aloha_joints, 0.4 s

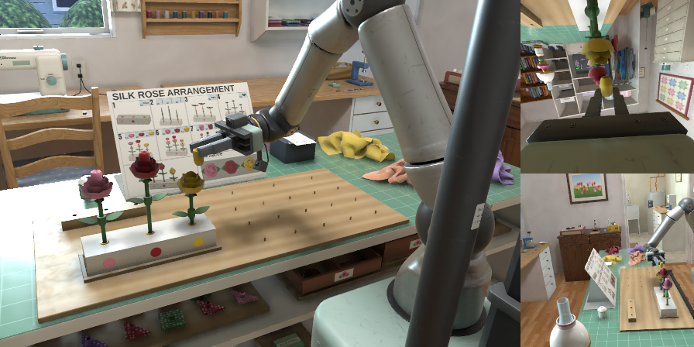R joints -26 25 -18 120 89 92 37, 420 297 231, -20 97 -12, -98 -20 1, 20. Torso joints 441. Camera -359 564 526, 82 -43 -39, -45 -89 3
[-0.454, 0.429, -0.315, 2.093, 1.551, 1.602, 0.639, 0.18, 0.441]

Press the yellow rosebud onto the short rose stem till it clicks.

[-0.435, 0.510, -0.266, 2.093, 1.659, 1.667, 0.564, 0.15, 0.441]
